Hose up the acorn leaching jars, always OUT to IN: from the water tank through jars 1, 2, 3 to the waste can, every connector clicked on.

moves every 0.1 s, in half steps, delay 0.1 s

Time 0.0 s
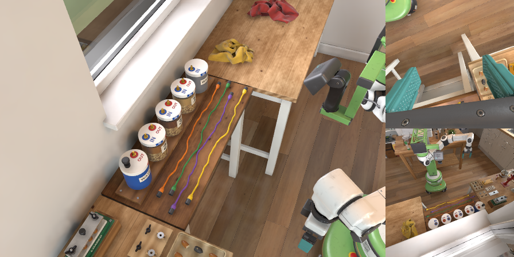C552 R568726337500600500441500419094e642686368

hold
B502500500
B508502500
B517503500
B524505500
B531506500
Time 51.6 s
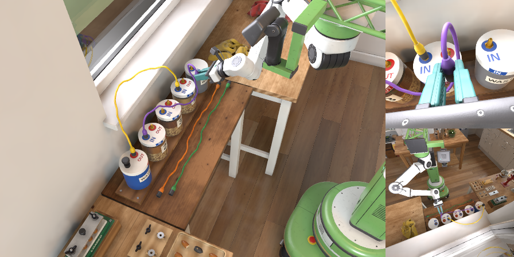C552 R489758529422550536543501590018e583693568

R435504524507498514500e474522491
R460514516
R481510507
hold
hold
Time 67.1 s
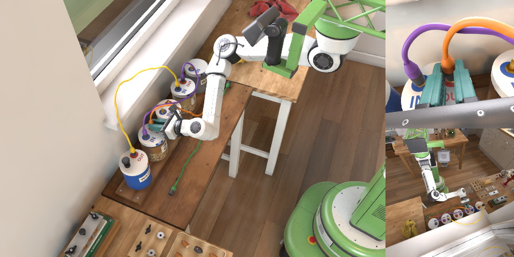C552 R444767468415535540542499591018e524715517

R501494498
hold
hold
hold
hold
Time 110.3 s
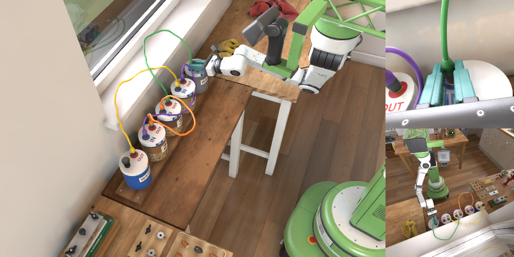C552 R484767556412528540541501591017e617767524

R500494500
hold
hold
hold
hold
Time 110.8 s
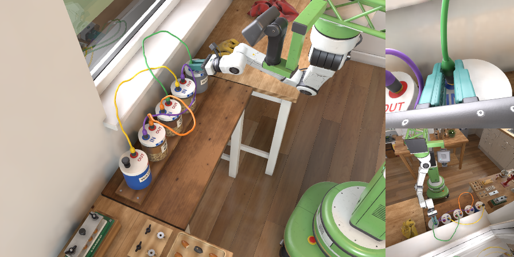C552 R483767556414533539542501591017e614768522

hold
hold
R500498500500500500500
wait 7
R500498500500500500513
hold
hold
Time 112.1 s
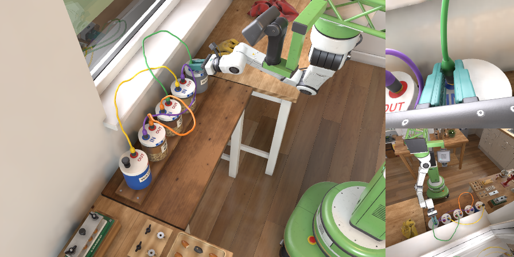C552 R483767556414534539542501591017e614768522

hold
R501502498
R519494493502500501500e512514471
R541482485e526518457
R568472485495502490500e544502480
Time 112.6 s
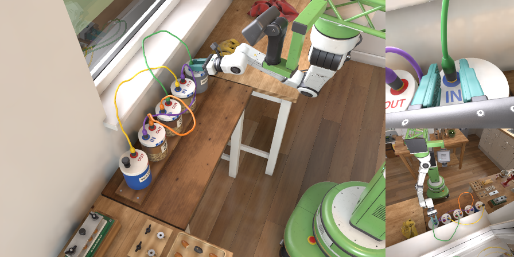C552 R486766555414533539542500591030e615769520

R591472489488500477530e554480517
R608472497483500464500
R614474505481500458500
R610474515482498456500
R604476520483498459500
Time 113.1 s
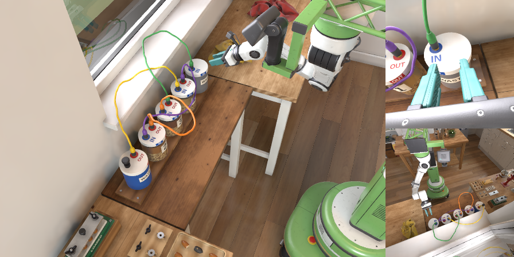C552 R512758553426558534542501591036e628764524

R582480521486500470500
R558484515492500482500
R533490510495500490500
hold
hold
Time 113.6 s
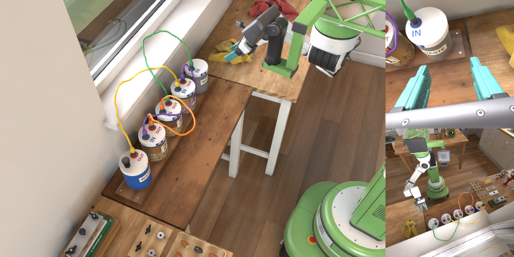C552 R528754557438574528542501591060e636753535

hold
hold
hold
hold
hold
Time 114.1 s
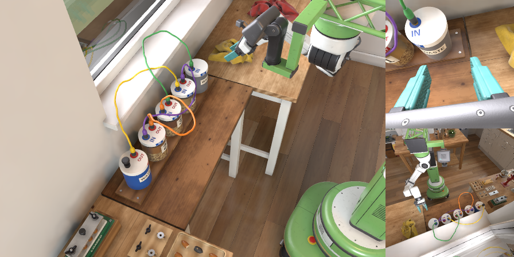C552 R528754557438574528542501591060e636753535

hold
hold
hold
hold
hold
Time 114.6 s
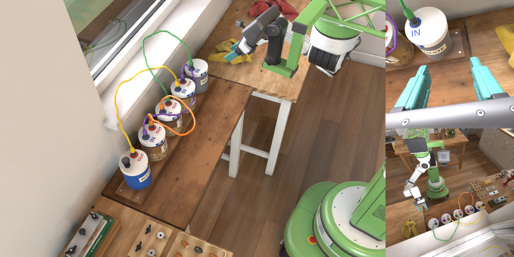C552 R528754557438574528542501591060e636753535

done
